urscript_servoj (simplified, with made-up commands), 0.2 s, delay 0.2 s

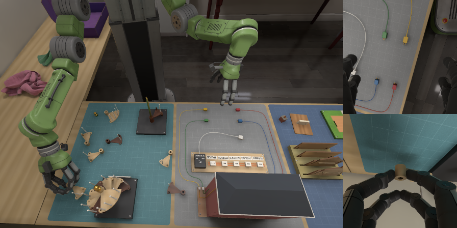R joints 13 18 29 41 29 -60 -95, 728 -305 76, 62 3 -78, -6 100 0, 12, tips 18 -13 147, 18 15 146, -18 6 145, -18 -6 145. L joints 30 -24 68 65 141 137 102, 438 348 139, 13 -16 -98, -99 -1 -13, 126, tips 18 74 147, 18 -74 147, -18 -74 147, -18 74 147. Torso joints 761. Base. Camera 901 72 734, -54 6 -84, 15 99 -3
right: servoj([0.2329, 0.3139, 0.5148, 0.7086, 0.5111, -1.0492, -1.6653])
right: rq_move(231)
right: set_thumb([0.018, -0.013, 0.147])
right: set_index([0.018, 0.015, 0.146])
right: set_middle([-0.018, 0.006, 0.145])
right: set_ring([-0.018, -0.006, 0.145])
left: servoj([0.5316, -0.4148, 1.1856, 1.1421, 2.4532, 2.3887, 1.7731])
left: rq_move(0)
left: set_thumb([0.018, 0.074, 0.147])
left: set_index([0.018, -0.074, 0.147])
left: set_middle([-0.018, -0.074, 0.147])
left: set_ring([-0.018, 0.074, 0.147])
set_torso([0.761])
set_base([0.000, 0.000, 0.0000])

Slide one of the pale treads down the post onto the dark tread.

right: servoj([0.2407, 0.1707, 0.6793, 0.8446, 0.7911, -1.3578, -1.8779])
right: rq_move(255)
right: set_thumb([0.018, -0.004, 0.143])
right: set_index([0.018, 0.003, 0.141])
right: set_middle([-0.018, -0.005, 0.140])
right: set_ring([-0.018, 0.005, 0.141])
left: servoj([0.5310, -0.4135, 1.1846, 1.1415, 2.4536, 2.3879, 1.7741])
set_base([0.000, 0.000, -0.0001])
